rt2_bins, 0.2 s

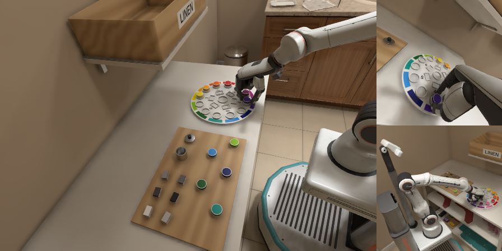R 491 -33 839, 1 1 -100, 100 -6 1, 14, tips 21 41 176, 22 90 178, 9 64 89, -14 61 79, -31 60 72. Camera 282 663 1438, 43 -54 -72, -85 -52 -11

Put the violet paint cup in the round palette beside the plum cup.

0 128 128 127 128 128 128 229 127 121 130 127 134 129 128 128 128 128 127 128 128 128 128
